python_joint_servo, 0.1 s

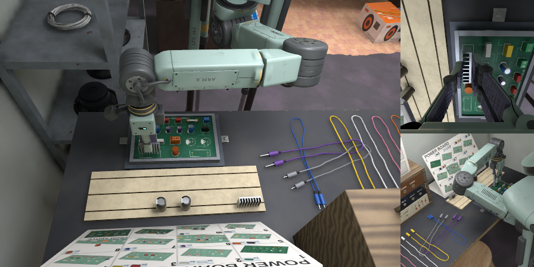R joints -37 111 82 106 68 92 4, 662 -158 76, 0 0 -100, -97 -25 0, 13. Torso joints 567. Base. Camera 1051 11 694, -59 -5 -81, -18 98 6
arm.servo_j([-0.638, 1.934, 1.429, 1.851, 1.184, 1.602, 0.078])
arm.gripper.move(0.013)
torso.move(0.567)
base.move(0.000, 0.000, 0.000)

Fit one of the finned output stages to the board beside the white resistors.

arm.servo_j([-0.641, 1.929, 1.433, 1.856, 1.189, 1.597, 0.078])
arm.gripper.move(0.000)
